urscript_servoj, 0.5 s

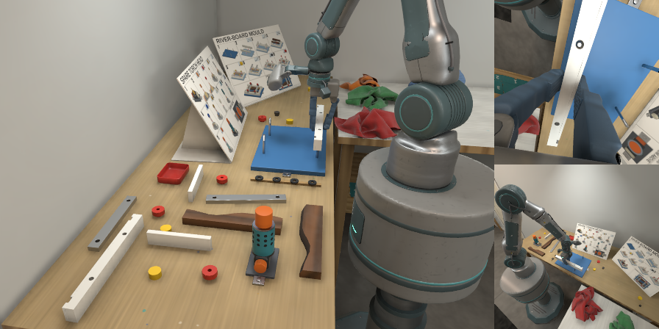R joints 49 16 134 0 30 44, 276 -280 96, 0 0 -100, 100 -6 0, 22. Torso joints 165. Base. Camera 335 913 598, 11 -87 -48, -99 -13 0
servoj([0.8539, 0.2788, 2.3416, 0.0044, 0.5207, 0.7700])
rq_move(192)
set_torso([0.165])
set_base([0.000, 0.000, 0.0000])

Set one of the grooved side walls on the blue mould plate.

servoj([0.8530, 0.3602, 2.3523, 0.0034, 0.4299, 0.7739])
rq_move(255)
